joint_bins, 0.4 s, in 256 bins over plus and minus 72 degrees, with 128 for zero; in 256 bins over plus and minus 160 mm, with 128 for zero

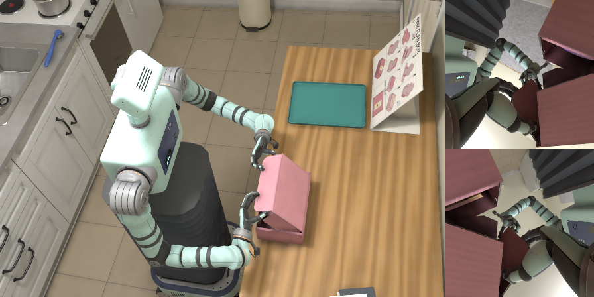R joints 3 10 1 105 136 -92 -153, 397 -92 1053, 68 67 31, -69 73 -6, 56, tips 13 5 104, 18 74 105, 4 73 105. L joints 9 30 -21 105 -68 64 -28, 398 68 1053, 66 -69 30, 71 71 6, 55, tips 13 -5 104, 18 -74 105, 3 -73 105. Torso joints 341. Base. Camera 601 -829 2454, -22 54 -81, 97 20 -13

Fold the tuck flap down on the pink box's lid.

130 125 130 120 133 118 109 170 127 128 129 128 128 128 128 128 128 129 125 128 120 128 137 101 174 128 128 128 128 128 128 128 128 128 128 128 128 128
